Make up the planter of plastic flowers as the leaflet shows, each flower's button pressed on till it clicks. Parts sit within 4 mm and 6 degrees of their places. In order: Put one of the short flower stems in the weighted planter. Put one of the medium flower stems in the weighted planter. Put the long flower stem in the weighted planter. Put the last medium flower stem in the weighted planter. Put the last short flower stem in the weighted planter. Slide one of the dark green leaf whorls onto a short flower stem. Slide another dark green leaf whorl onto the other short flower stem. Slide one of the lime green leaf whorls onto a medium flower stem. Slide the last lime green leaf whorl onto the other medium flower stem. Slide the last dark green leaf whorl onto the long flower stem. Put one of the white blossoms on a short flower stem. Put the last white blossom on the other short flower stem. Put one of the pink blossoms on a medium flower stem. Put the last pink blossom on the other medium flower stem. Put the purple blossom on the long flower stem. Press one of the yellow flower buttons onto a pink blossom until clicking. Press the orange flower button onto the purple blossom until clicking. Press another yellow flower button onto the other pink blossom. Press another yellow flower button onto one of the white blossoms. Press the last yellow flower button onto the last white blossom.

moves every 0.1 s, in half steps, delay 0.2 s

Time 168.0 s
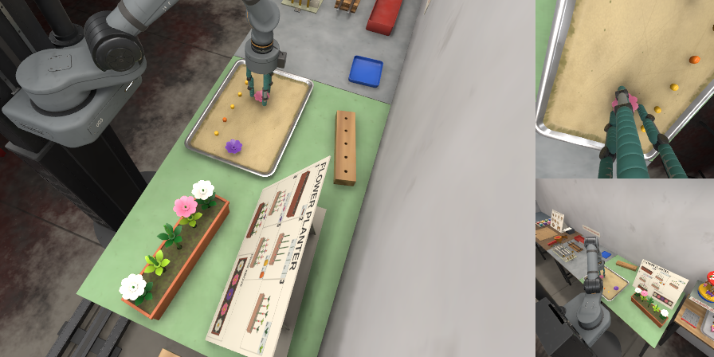C562 R498712445500600500432500427049e469589431

R500500500500500500492
hold
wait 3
R499486497
R495470488500498500500
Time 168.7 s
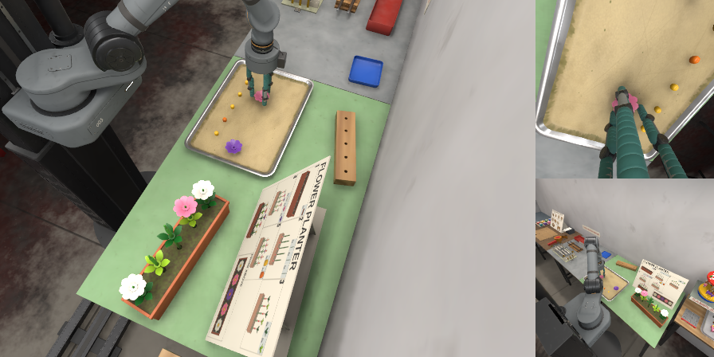C562 R498712445500600500432500427049e469589430

R487456464500492500500
R480450438500488500500
R473450417499484502500
R467456407499480502500
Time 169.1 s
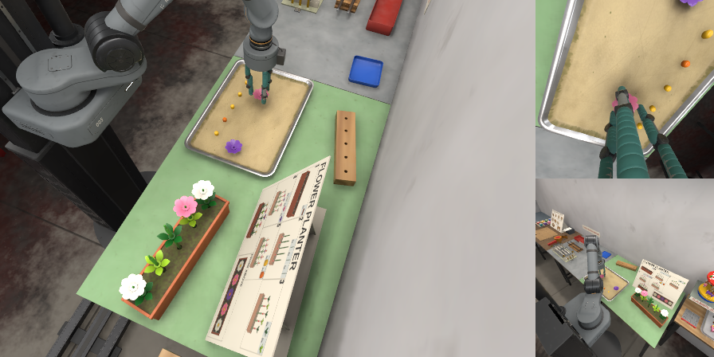C562 R497706441501600500434501425049e466584427

R466460404499478502500
R468462405499478502500
R467462402497480501500
R467460402496480503500
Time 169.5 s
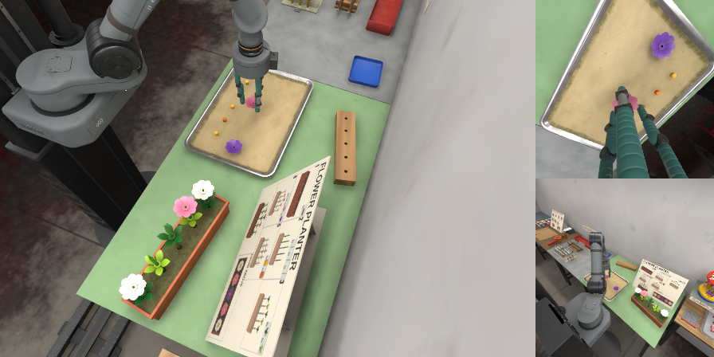C562 R489695420501600501447502415049e457570408

R467460402498480504500
R466462404499478502500
R466462404499478502500
R467460402499480502500
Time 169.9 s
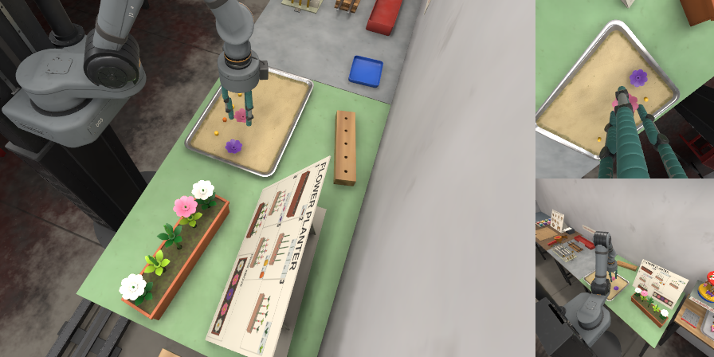C562 R482686399501600501461501408049e447563392

R467460402499480502500
R467462402497480501500
R469460403497478501500
R468460405499478502500
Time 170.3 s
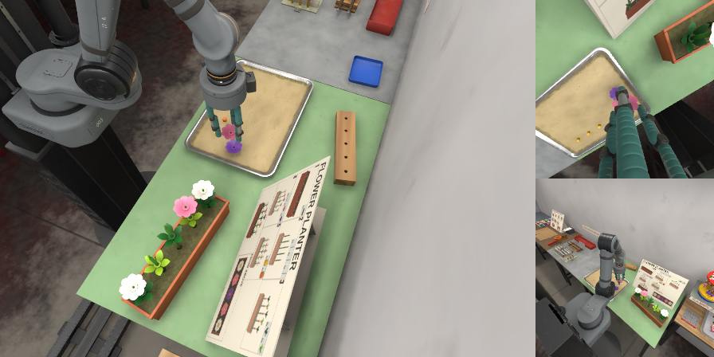C562 R476679381501600501474501403049e437560381

R469460403499480502500
R467462402497480501500
R467462402497480501500
R467460402499478502500
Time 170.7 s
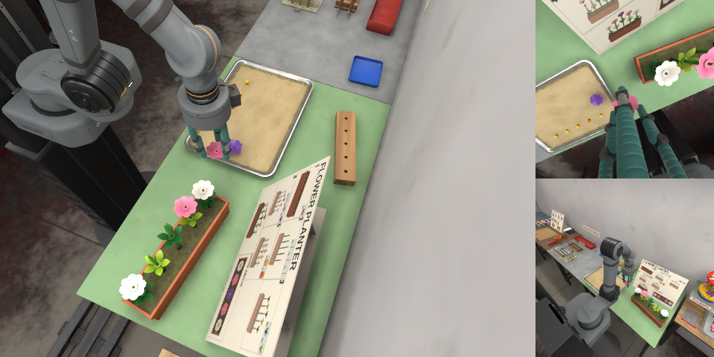C562 R468670360501600501490501400049e424558371

R469460403499478502500
R469462403497480501500
R467466402497480501500
R467470402499478502500
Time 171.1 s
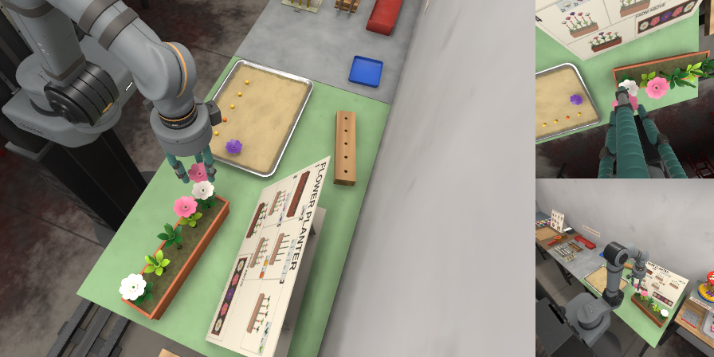C562 R460660336501600501509501400049e414557360

R467478398499478502500
R465488397497478501500
R466498400497478501500
R469506403498480499500
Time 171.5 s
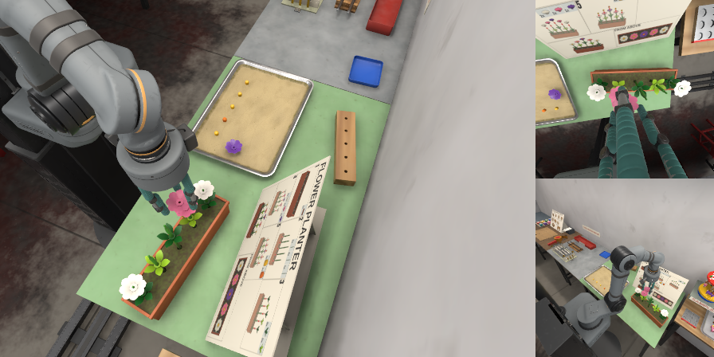C562 R453654314500600501525501403049e411559348

R475522422498484499500
R482534444498488499500
R490532470
R497522492
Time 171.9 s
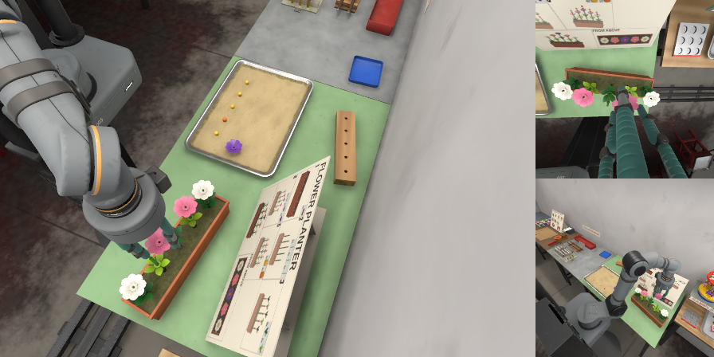C562 R446657296500600501538501408049e412562336

R500512500
R502506501
R502502501500498500500
hold
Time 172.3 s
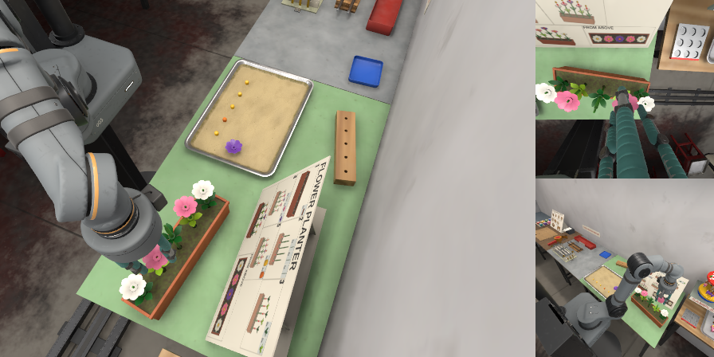C562 R445662293500600500539500408049e412562335

hold
hold
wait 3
R489502503
R478504507
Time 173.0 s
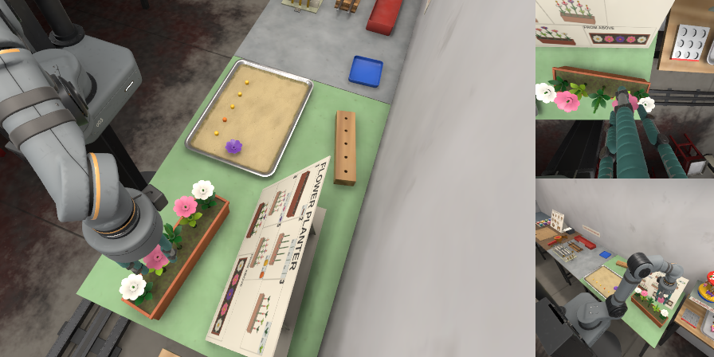C562 R446662293500600500540500408049e413562335

R470508510
R468510510
R478512507
R491516504
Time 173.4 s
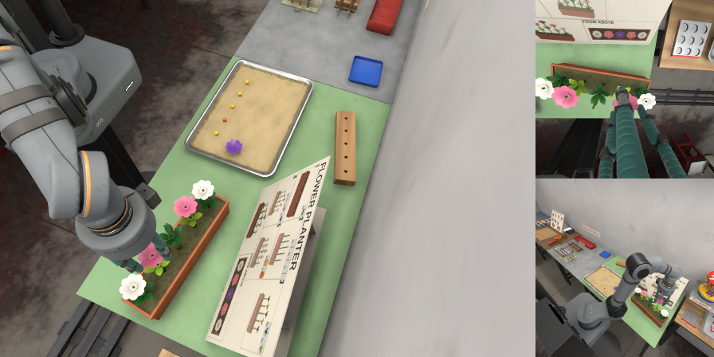C562 R441663295500600500540500408049e409561337

R499520502
R500522500
R500520500
R500514500
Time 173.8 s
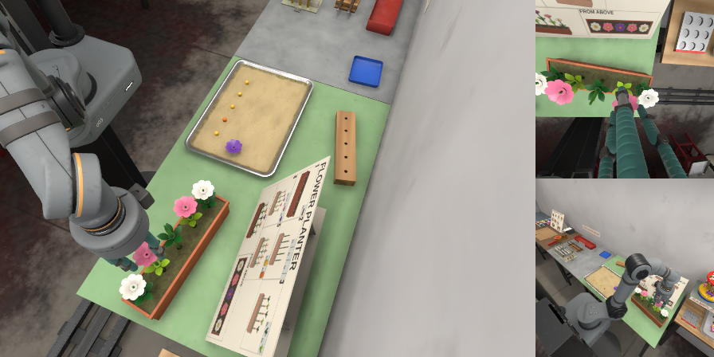C562 R439667296500600501540501408049e409562335

R500508500
hold
hold
R500500500500500500511
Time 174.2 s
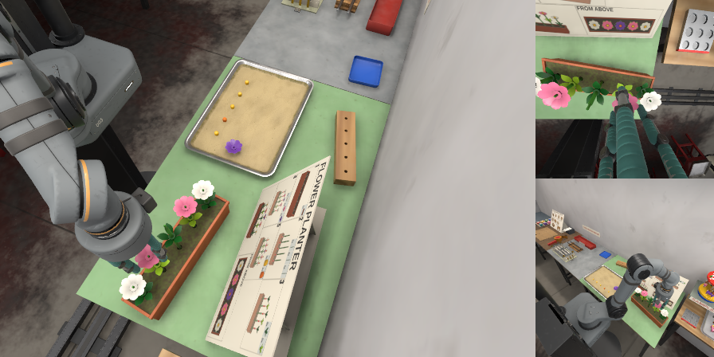C562 R439670296500600500540500408049e410562335

hold
hold
hold
hold
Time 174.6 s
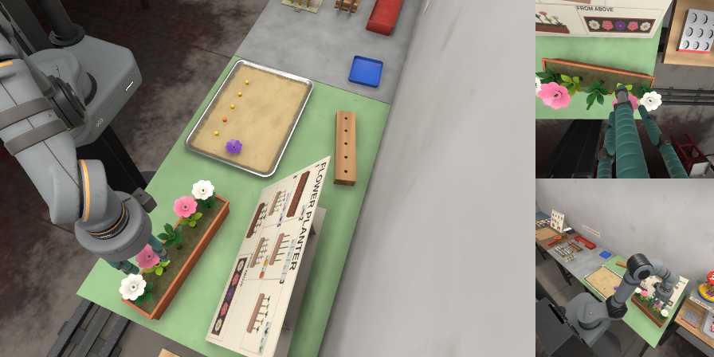C562 R439670296500600500540500408060e410562335

hold
hold
hold
R500486500
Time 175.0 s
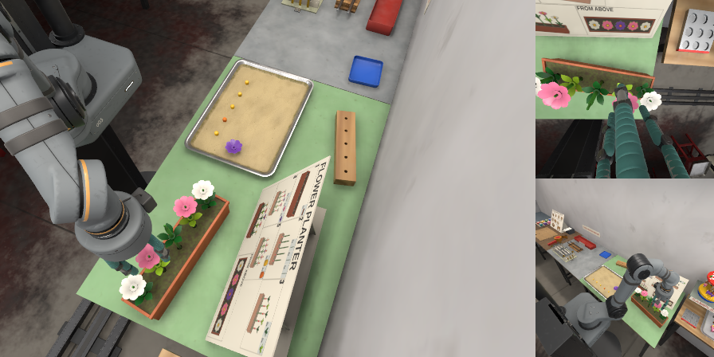C562 R439669296500600500540500408060e410562335

R503470504
R507452517
R512442533500502500500
R523452561
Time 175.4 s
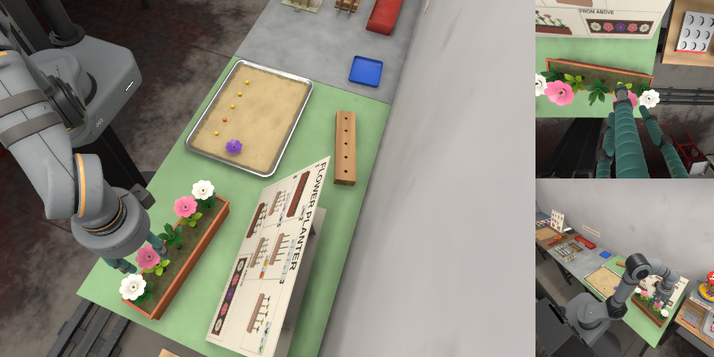C562 R439663297500600500540500408060e408560338

R532472583
R537492595501502503500
R539506600502504501500
R539518600
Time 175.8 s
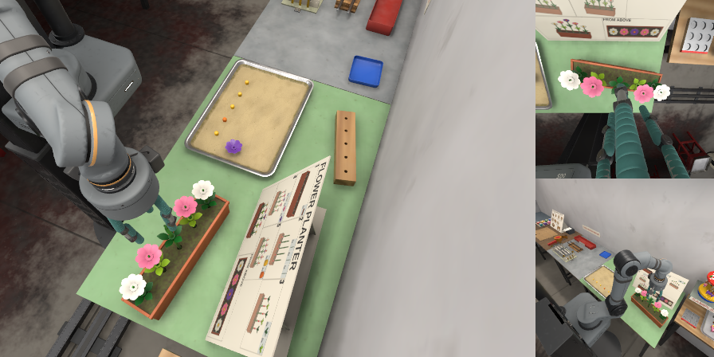C562 R445656311500600500539499408060e406558347

R538526598502502501500
R537532595502502501500
R537538595
R536544592501502498500
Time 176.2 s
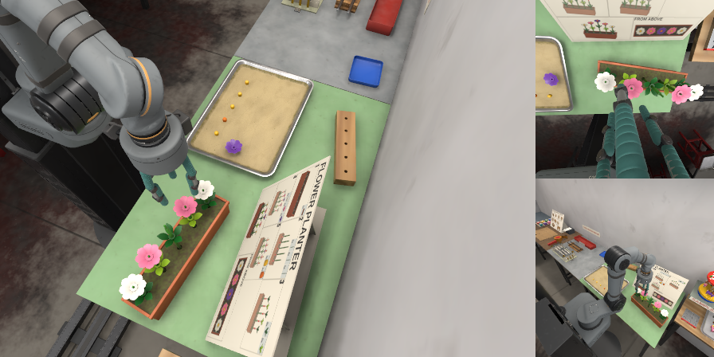C562 R453661332500600500537500407060e409557358

R533548589501502498500
R533552589503502499500
R532556586503502499500
R532560582501502498500
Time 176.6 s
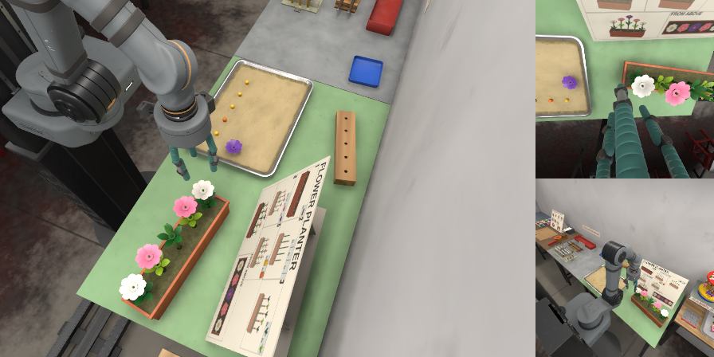C562 R461671352500600500536500407060e417557365

R532562582501502498500
R532562582501502498500
R531562581501502498500
R530564578
